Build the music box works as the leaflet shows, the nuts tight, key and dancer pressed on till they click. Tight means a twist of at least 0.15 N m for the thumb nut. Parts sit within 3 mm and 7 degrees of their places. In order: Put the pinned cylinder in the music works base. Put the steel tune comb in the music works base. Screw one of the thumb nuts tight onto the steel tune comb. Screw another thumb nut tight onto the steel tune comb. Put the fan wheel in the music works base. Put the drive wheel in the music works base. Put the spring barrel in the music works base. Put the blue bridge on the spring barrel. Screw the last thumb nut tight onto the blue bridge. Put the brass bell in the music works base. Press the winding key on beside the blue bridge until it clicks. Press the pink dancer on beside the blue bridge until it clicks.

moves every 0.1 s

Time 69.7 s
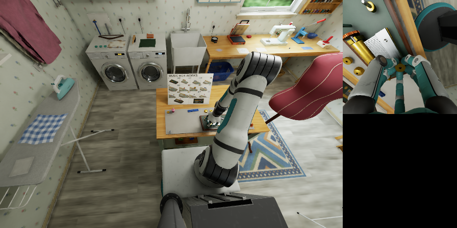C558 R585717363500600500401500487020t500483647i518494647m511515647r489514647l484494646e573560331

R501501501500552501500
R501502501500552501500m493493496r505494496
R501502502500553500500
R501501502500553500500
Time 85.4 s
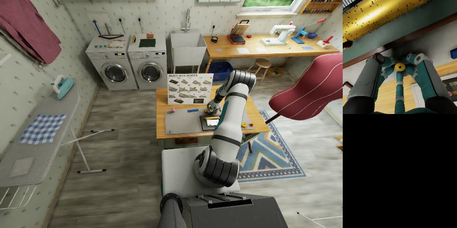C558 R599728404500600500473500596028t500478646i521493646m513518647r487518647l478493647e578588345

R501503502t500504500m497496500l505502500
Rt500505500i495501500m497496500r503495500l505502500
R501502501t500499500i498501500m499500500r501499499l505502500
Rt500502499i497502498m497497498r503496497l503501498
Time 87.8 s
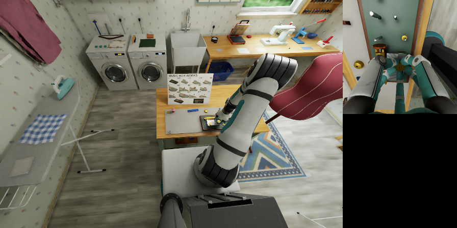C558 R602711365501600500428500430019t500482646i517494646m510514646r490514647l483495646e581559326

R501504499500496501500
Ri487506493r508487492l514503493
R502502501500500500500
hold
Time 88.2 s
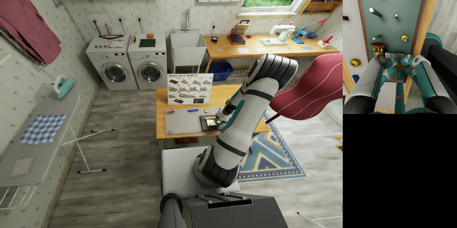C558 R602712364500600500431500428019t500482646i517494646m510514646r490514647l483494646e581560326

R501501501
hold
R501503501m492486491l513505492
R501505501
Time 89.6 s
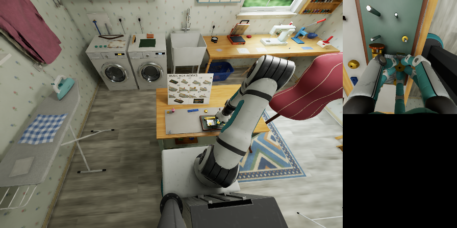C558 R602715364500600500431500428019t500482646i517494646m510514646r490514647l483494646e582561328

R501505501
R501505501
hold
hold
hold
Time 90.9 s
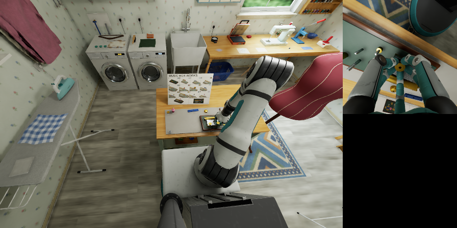C558 R602716364501600500412500547020t500482646i518493646m511514647r491514647l483494646e582562328

R501503501500553501500i493505496l506501497
R501503501500553501500r503493497
R501503501500553500500
R501503501500553500500
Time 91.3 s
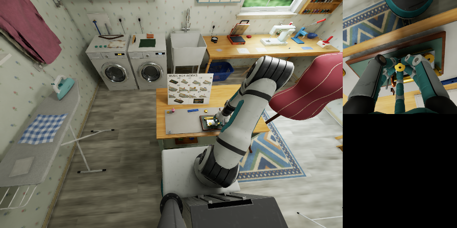C558 R602716364500600500472500596020t500482646i518494646m511514646r490514647l483494646e582562328

R501503501500553500500
R501503501500553501500
R501503501500553501500
R501503501500553500500
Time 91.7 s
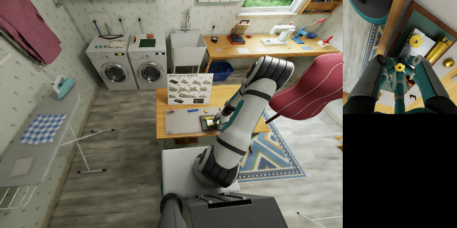C558 R602716364500600500548500588020t500482646i518494646m511514646r490514647l483494646e583562328

R501503501500553500500
R501503501500553501500
R501503501500553501500
R501503501500553500500
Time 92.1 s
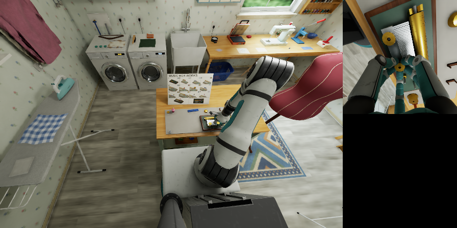C558 R602716364500600500596500528020t500482646i517494646m511514646r490514647l483494646e583562328

R501503502500553500500
R501503502500553500500
R501503501500554500500
R501503502500553500500
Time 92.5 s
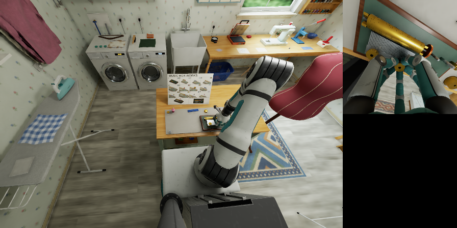C558 R602716364500600500587500451020t500482646i517494646m510514646r489514647l483494646e582562328

R501503502500553500500
R501503502500553500500i493503497m497493496r505494496l507503497
R501503502500553500500i494502497m497493497l506503497
R501503502500553500500t500502499i497501499m499497499r502497499l503501499
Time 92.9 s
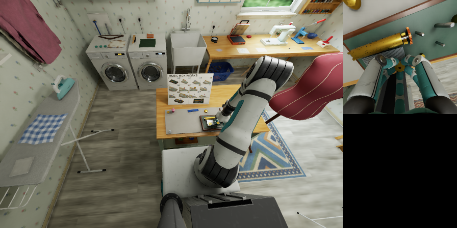C558 R602716364500600500527500404020t500482646i517494646m511514646r490515647l482494646e582563329

R501503502500553500500t500499500i500501500m499500500r499500500l500499500
R501503501500540500500i501500500m500501500l499499500
R501503501500519500500t500499500r499500500
Rt500499500i501500500l499499500
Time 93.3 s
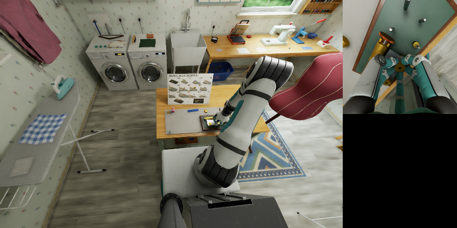C558 R602716364500600500472500404023t500481647i518493646m511516647r489516648l481494647e582563328

Rt500498500i502500500m501502500r498501500l498499500
Rt500497500i503500499m501502499r498501499
R501502501500490500500t500498500
R501501501500469500500i501500500m501501500r498502500
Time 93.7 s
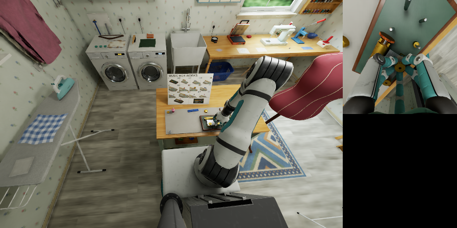C558 R602717364500600500477500403027t500478647i521493646m512517646r487517647l480493647e582563328

R501501501500453500500r499502500
R502501501500448500500l499500500
R502502501500448500500
R501502502500448501500
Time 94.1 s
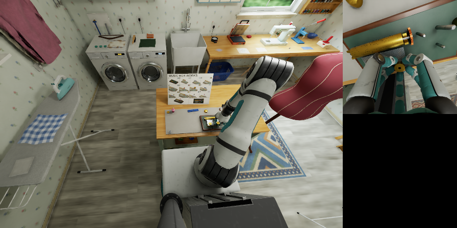C558 R602716364501600500548500412029t500478647i521493646m513518647r486518647l479493647e582563328

R501502502499447501500
R501501501500447500500
R501501501500448500500
R501501501500448500500
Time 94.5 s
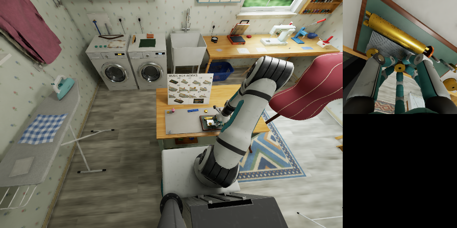C558 R602716364500600500596500473029t500478647i521493646m513518647r486518647l479493647e583563328

R501502501500447500500
R501502501500447500500
R501502501499447500500
R502501501499448500500
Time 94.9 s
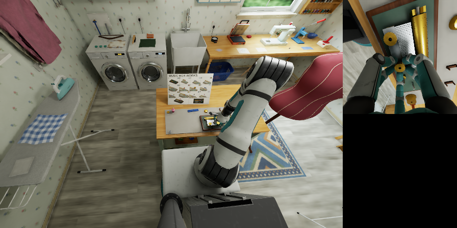C558 R602717364500600500587500550029t500478647i521493646m513518647r486518647l479493647e582563328

R501501502500448500500
R501501502500447500500
R501502501500447500500
R501502501500448500500
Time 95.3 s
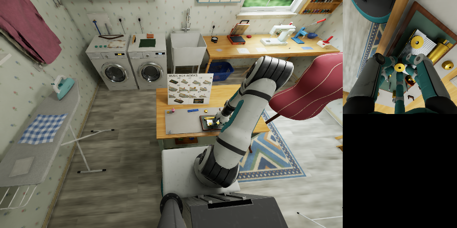C558 R602716364500600500526500597029t500478647i521493646m513518647r486518647l479493647e582563328

R501502501499448500500
R501501501499447500500
R501501501500447500500
R502501501500448500500
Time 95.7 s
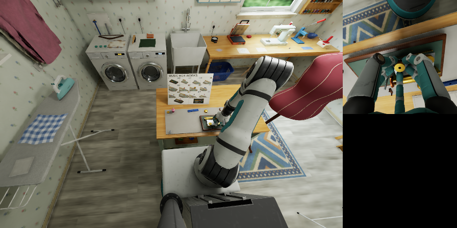C558 R602716364500600500450500586029t500478647i521493646m513518647r486518647l479493647e582563328

R502502501500448500500
R501502502500447500500
R501501501499447500500
R501501501499447500500
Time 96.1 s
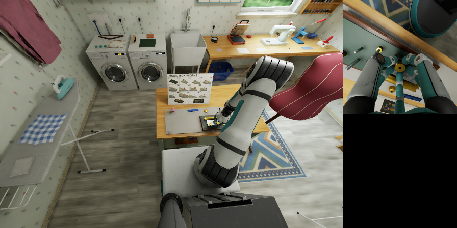C558 R602716364500600500403500525029t500478647i521493646m513518647r486518647l479493647e582563328

R501502502500448500500
R501502502500448500500t500502500i499500500m499498500r502498500l502501500
R501501501500447500500t500505500i496501500m497496500r503496500l505502500
R501501501500451500500m497496500r503496500
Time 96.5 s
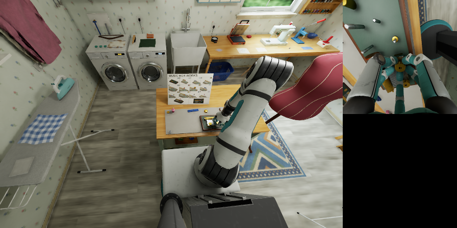C558 R602716364500600500414500449026t500480647i520493646m512517647r487517647l480493647e582563328

R501502501500470500500t500505500i496501500m497496500r504495500l505502500
R501502501500489500500t500499500i501500500m500499499r501499499l505502500
Rt500503498i496501498m497495497r504496497l504502498
Rt500507496i491503495m494491494r506492494l508503494
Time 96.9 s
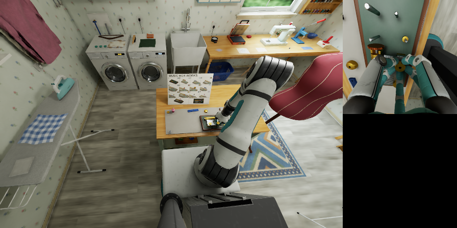C558 R602716364500600500431501427022t500481647i519494647m511516647r489515647l483494648e582562328

R502502501500504500500t500507497r506493496l507503495
R502501501500522500500t500505497i493502496m496493496r505494496l506503496
R501501501500542500500t500504498i494501497m496494497r504495497l505502497
R501501501500551501500i495501498
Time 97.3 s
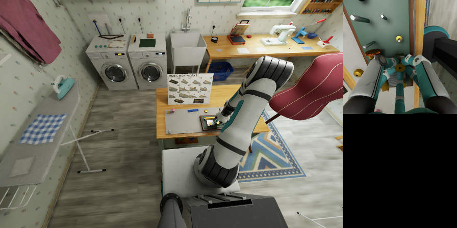C558 R602716364501600500412501453021t500482646i518494646m511515647r489515647l483495646e582563328

R501501501500552501500t500505498i494502497r504494497l506502497
R501501501500552500500i493503497m495494496l507502497
R501501501499553500500
R501501501500553500500
